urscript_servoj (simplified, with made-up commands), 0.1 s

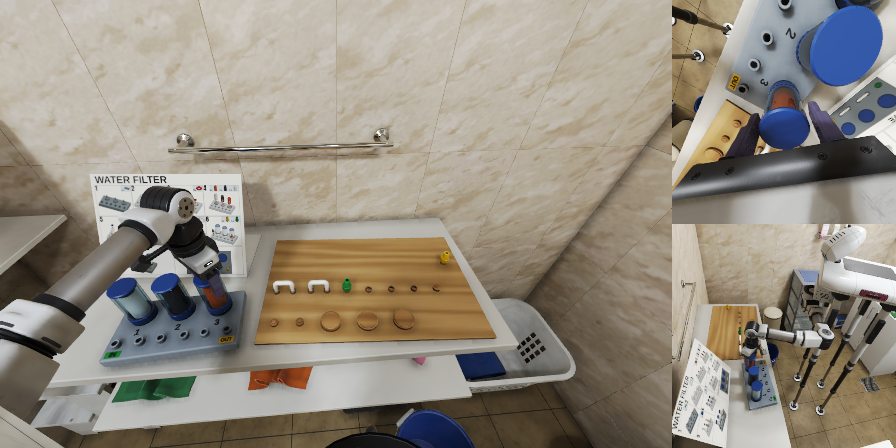R joints -110 94 85 101 85 94 24, 503 437 942, 1 0 -100, 27 96 0, 65. Torso joints 625. Base. Head 20 39. Camera 250 30 1428, 73 27 -63, 34 -94 0
servoj([-1.9179, 1.6466, 1.4806, 1.7646, 1.4777, 1.6336, 0.4238])
rq_move(103)
set_torso([0.625])
set_base([0.000, 0.000, 0.0000])
set_head([0.3509, 0.6817])

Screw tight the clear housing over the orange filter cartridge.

servoj([-1.9208, 1.6630, 1.4938, 1.7666, 1.4613, 1.6143, -0.0724])
set_base([0.000, 0.000, 0.0002])
